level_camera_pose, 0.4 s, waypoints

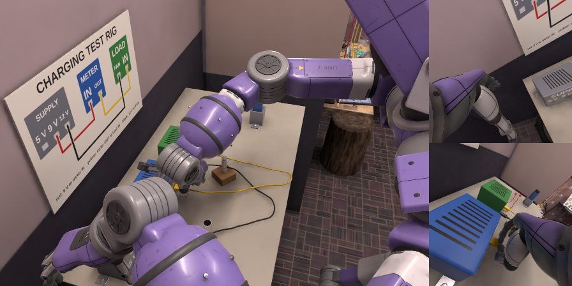R -67 701 656, -5 100 2, 30 0 95, 0, tips 18 37 107, 21 53 109, 7 44 63, -10 43 56. L -192 538 319, 0 100 0, 99 0 -12, 96, tips 15 12 123, 21 -106 124, 4 -106 125, -13 -107 122. Base. Camera 732, 0 64 77, 100 0 0
R483675414495600502530500595000t500500500i500500500m500500500r500500500 L452635330500600500599500488096t500500500i500500500m500500500r500500500 B500500500

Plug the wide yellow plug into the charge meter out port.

R483675414495600502530500596008t500493500i497511499m499500507r500497509
